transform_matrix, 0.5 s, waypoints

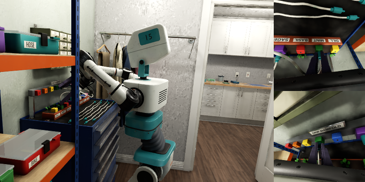R 703 55 168, 56 59 -58, 24 -79 -57, 11. L 576 171 91, 60 37 -71, -52 85 0, 12. Base. Camera -364 1088 427, 39 -90 -18, -91 -41 6
right matrix: 0.792 0.236 0.563 0.703 -0.185 -0.786 0.590 0.055 0.582 -0.571 -0.579 0.168; gripper: 0.011
left matrix: -0.605 -0.523 0.600 0.576 -0.371 0.852 0.369 0.171 -0.705 0.000 -0.710 0.091; gripper: 0.012
base: 0.000 0.000 0.000

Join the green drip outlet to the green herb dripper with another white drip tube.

right matrix: 0.793 0.243 0.559 0.700 -0.179 -0.784 0.594 0.055 0.582 -0.571 -0.579 0.168; gripper: 0.025
left matrix: -0.598 -0.523 0.607 0.576 -0.372 0.852 0.368 0.171 -0.710 -0.006 -0.704 0.095; gripper: 0.025
base: -0.001 0.000 0.000
